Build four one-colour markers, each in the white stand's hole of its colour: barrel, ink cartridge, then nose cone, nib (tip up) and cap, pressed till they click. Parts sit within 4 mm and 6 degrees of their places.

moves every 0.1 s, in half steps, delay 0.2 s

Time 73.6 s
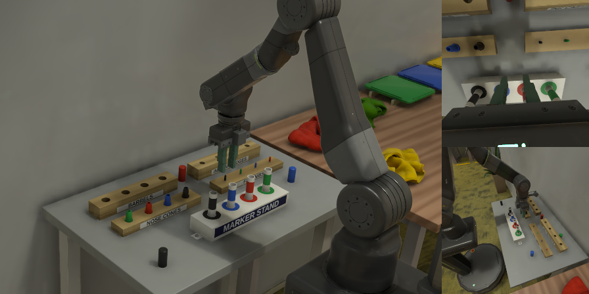C527 R516714648501600500569500573028e548586595

R427528486
R451522492
R472518494
R490510497
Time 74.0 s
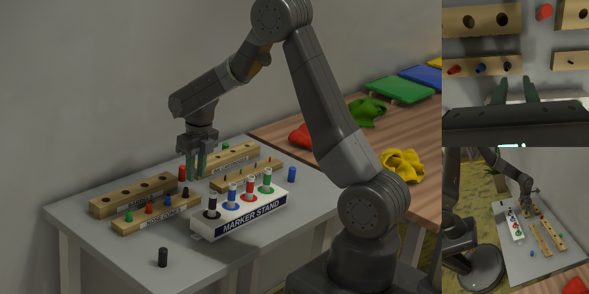C527 R496720645501600500569500573028e536593596

hold
hold
hold
hold
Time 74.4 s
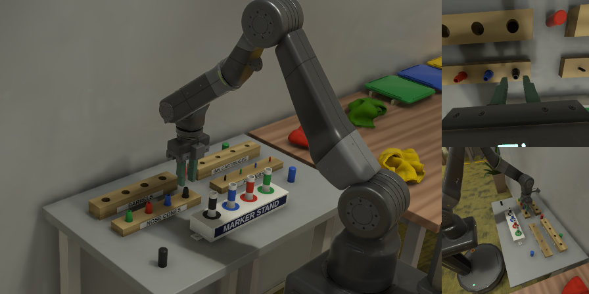C527 R493723644500600500569500573028e533596596

hold
R502498500
hold
R502498500
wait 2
R502510498
R502524498
R500534498
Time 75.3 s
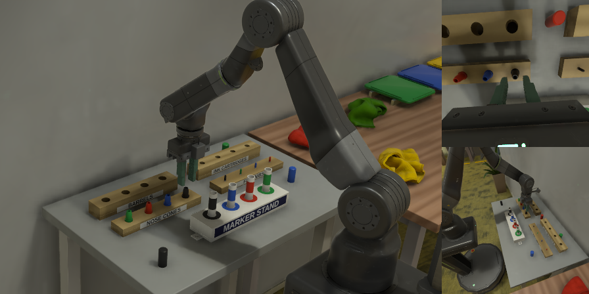C527 R493723644500600500569500573028e533596596

R502536498
R502528500
R502518500
R502508498
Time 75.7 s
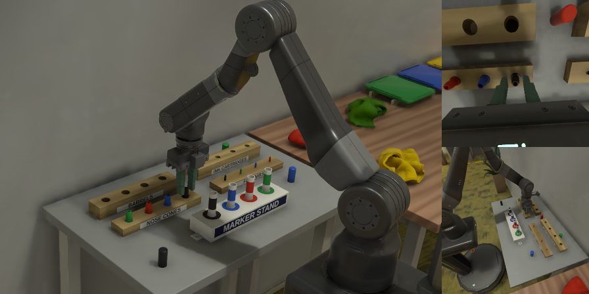C527 R493731644500600500569500573028e529600599

hold
hold
R500498500500500500481
hold
hold
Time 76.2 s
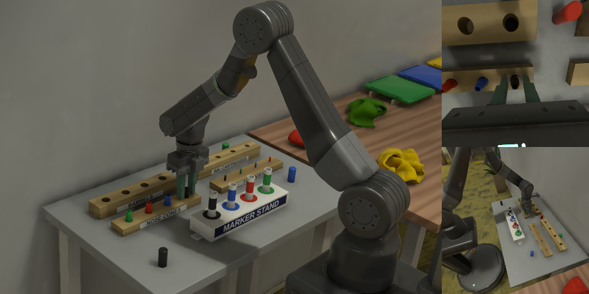C527 R493732644500600500569500573028e529601599

hold
hold
hold
hold
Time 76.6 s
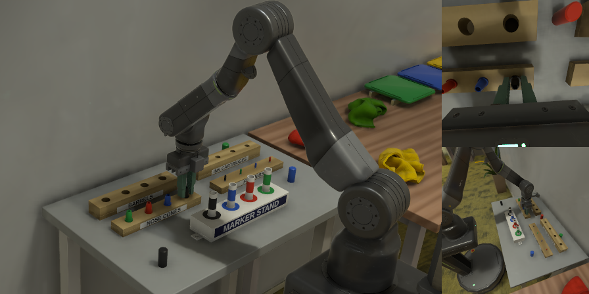C527 R493732644500600500569500573015e529601599

R502498498500500500494
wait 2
R502484500
R502466498
R507444491
R513428479
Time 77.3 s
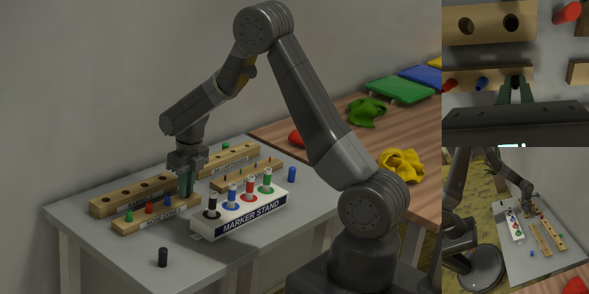C527 R493730644500600500569500573015e530599598

R526426459
R540434441
R548446430500500500500
R550456426
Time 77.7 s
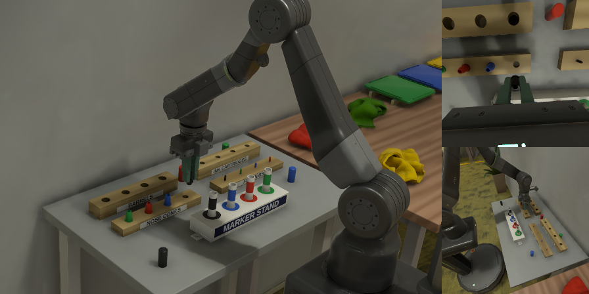C527 R496717640500600500569500573015e537590592

R548466430
R541474437
R530488456
R518502474
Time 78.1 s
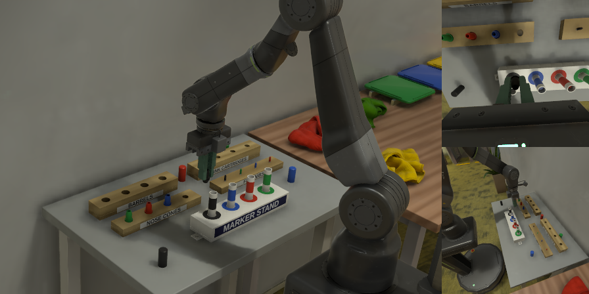C527 R506707624500600500569500573015e550580579

R508504489
R503500496
hold
hold
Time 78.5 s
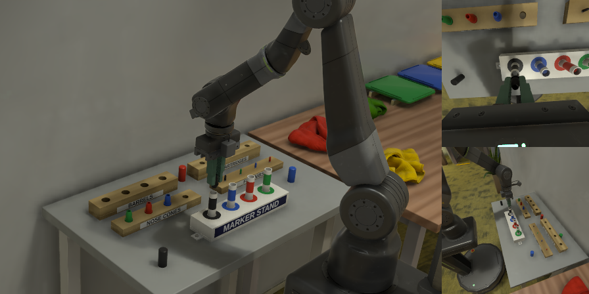C527 R510706617500600500569500573015e554577575

R502510500
R500520500
R500518498
R502512498
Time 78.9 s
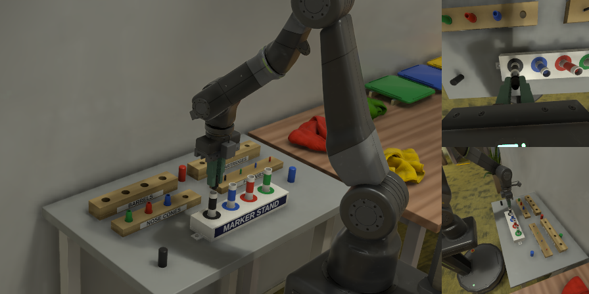C527 R510707617500600500569500573015e553577576

R502512498
R502516500
R502518500
R502516500
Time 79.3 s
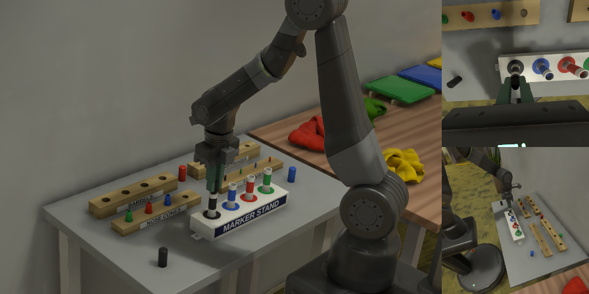C527 R510711617500600500569500573015e551579577

R502520498
R502526498
hold
hold
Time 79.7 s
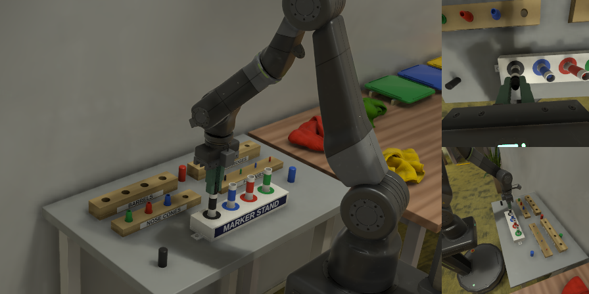C527 R510712617500600500569500573015e549580578

R502510498
R502498498
R502488500
R502482500
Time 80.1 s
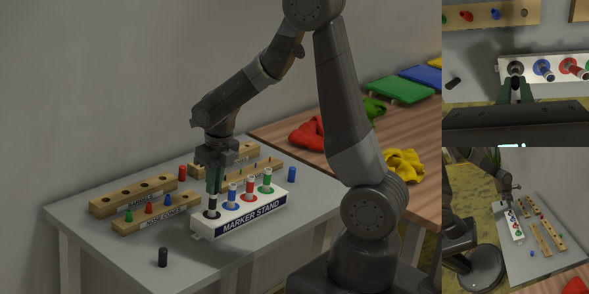C527 R510712617500600500569500573015e549580578

R502486498
R502494498
hold
hold
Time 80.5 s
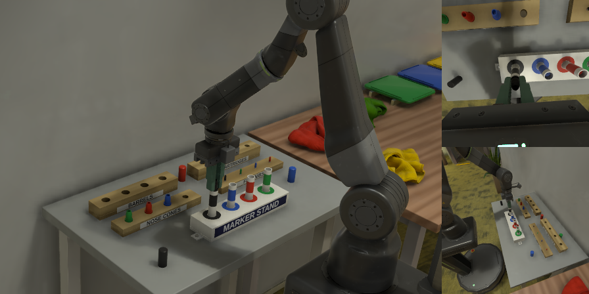C527 R510710617500600500569500573015e551579577

R502508500
R502514500500500500513
R500510498
hold
R502500498
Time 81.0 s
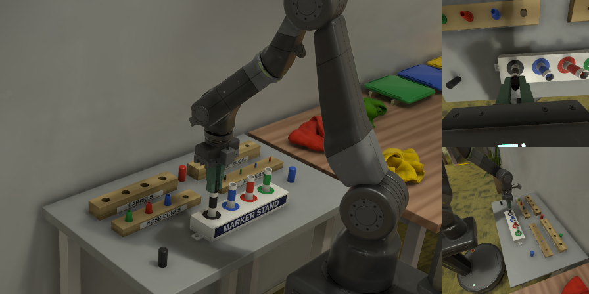C527 R510712617500600500569500573015e550579577

R502500500
hold
hold
hold
R502484498
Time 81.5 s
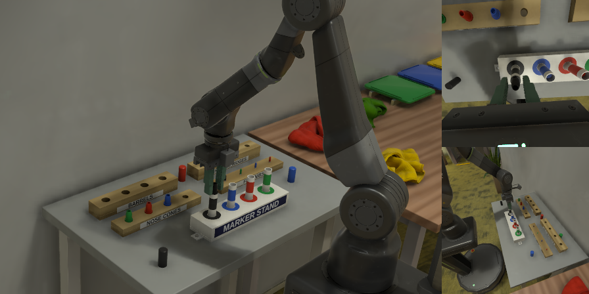C527 R510712617500600500569500573028e550579578

R498468500
R485456508
R467458520
R443488533
